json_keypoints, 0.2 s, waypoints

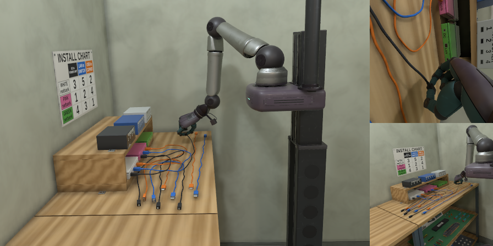R 440 -271 42, 24 -52 -82, 90 43 -1, 2, tips 17 34 106, 19 56 108, 7 45 62, -10 43 56, -22 42 51. Base. Camera 341 1432 496, 5 -97 -22, -100 -4 -5
{"arm": {"points": [411.1, -209.3, 141.0, 429.6, -276.2, 42.6, 449.5, -266.7, 42.4], "thumb": [17.4, 33.9, 106.5], "index": [18.9, 56.3, 108.5], "middle": [6.5, 45.5, 62.4], "ring": [-10.4, 42.9, 56.3], "little": [-22.0, 41.9, 50.6]}, "base": [0.0, 0.0, 0.000]}

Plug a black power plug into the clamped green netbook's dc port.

{"arm": {"points": [412.9, -201.3, 148.4, 447.1, -261.0, 49.6, 462.8, -248.7, 49.7], "thumb": [18.4, 46.9, 99.5], "index": [20.9, 44.3, 100.5], "middle": [6.5, 45.5, 62.2], "ring": [-10.5, 43.0, 56.4], "little": [-21.7, 41.9, 50.5]}, "base": [0.1, 0.0, 0.000]}
